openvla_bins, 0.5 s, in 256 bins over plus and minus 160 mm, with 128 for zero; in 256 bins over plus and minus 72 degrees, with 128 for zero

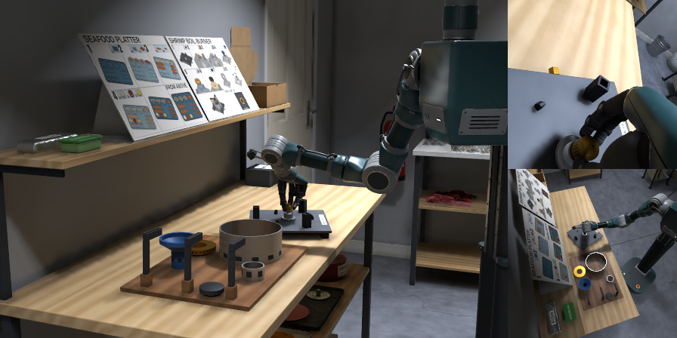R 111 118 2020, -2 98 19, 59 -15 79, 21, tips 17 29 125, 24 65 126, 6 65 125, -10 43 56, -22 42 51. Base. Camera 1390, 0 -98 -19

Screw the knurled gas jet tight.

127 128 128 128 97 122 83 127 123 128 128 134 128 128 133 128 128 127 131 128 127 131 128 128 128
